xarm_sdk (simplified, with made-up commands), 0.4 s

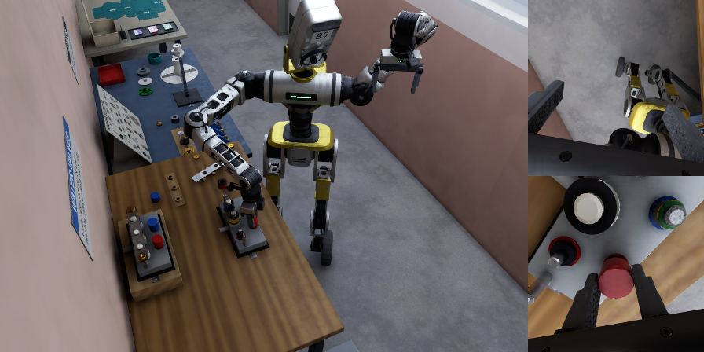R 491 -138 934, 0 0 -100, -99 13 0, 35. L 275 297 1380, 0 0 -100, 0 -100 0, 110. Base. Camera 1439 64 2097, -71 -12 -70, -14 99 -3
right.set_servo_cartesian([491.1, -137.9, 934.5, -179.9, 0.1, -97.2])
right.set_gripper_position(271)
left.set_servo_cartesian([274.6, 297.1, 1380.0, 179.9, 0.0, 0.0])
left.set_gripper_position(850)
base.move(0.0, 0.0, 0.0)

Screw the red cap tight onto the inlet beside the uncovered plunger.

right.set_servo_cartesian([490.7, -139.1, 935.3, -179.9, 0.2, -144.8])
right.set_gripper_position(224)
left.set_servo_cartesian([273.8, 296.5, 1380.3, 179.9, 0.0, 0.0])
base.move(-0.1, -0.1, 0.0)
